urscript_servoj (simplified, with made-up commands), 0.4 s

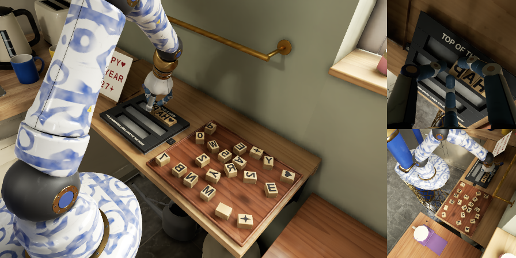R joints -15 34 9 101 22 39 95, 496 263 51, -1 35 -94, 1 -94 -35, 25, tips 0 -18 144, 21 9 146, -20 9 146. Torso joints 583. Base. Camera 20 -359 605, 57 51 -65, 69 -72 4
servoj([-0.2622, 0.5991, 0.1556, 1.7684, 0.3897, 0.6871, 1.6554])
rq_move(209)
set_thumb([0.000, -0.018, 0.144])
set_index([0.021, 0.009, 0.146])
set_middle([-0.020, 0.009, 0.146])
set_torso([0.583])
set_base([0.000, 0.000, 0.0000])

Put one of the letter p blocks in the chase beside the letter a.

servoj([-0.2569, 0.6126, 0.1582, 1.7749, 0.3938, 0.6694, 1.6431])
rq_move(235)
set_index([0.013, 0.007, 0.144])
set_middle([-0.012, 0.007, 0.144])
set_base([0.000, 0.000, -0.0002])
